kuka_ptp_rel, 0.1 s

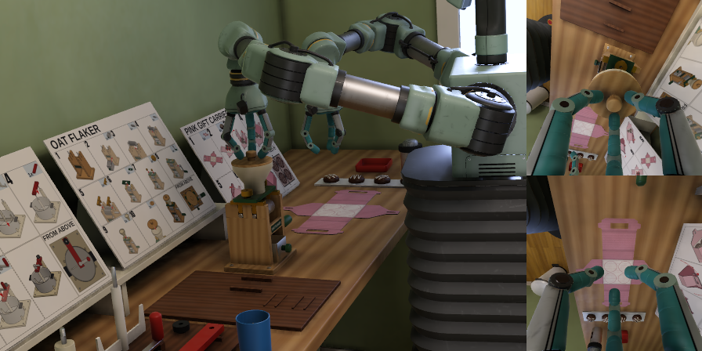R joints 117 49 -107 117 -106 104 -111, 428 -238 199, 0 0 -100, 80 -60 0, 35, tips 0 -26 147, 22 13 147, -22 13 146. L joints 109 14 -92 76 -112 118 63, 541 42 259, 0 -1 -100, 76 65 -1, 36, tips 0 26 146, 23 -13 147, -22 -13 147. Torso joints 375. Base. Camera 17 1798 670, 27 -93 -25, -96 -25 -9

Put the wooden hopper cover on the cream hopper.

R: GRIP(35.6)
L: PTP_REL {A1 1.21, A2 1.10, A3 -0.02, A4 0.85, A5 0.46, A6 0.95, A7 -0.64}
L: GRIP(46.1)
L: SET_thumb({thumb_x 0.0, thumb_y 8.9, thumb_z 0.0})
L: SET_index({index_x 7.1, index_y -3.8, index_z -1.0})
L: SET_middle({middle_x -6.8, middle_y -4.0, middle_z 0.1})
